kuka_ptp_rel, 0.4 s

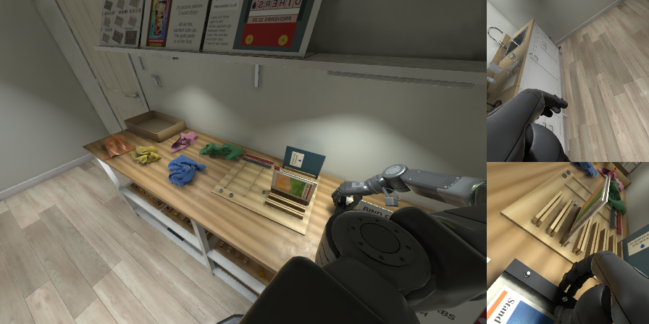R joints 84 128 -118 85 142 -49 -90, 71 -650 56, -2 0 -100, 96 28 -2, 19, tips 15 29 124, 23 63 125, 6 63 125, -10 43 56, -22 42 51. L joints 99 94 -61 141 83 -105 71, 275 380 344, 0 0 -100, -87 -50 0, 96, tips 15 12 123, 21 -106 124, 4 -106 125, -13 -107 122, -28 -104 102. Torso joints 380. Base. Head -43 39. Camera 50 -60 624, 57 -53 -62, -68 -73 0

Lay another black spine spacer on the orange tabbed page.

R: GRIP(25.8)
R: SET_thumb({thumb_x -0.3, thumb_y -5.2, thumb_z 0.3})
R: SET_index({index_x 0.2, index_y 4.4, index_z 0.1})
R: SET_middle({middle_x 0.1, middle_y 4.5, middle_z 0.3})
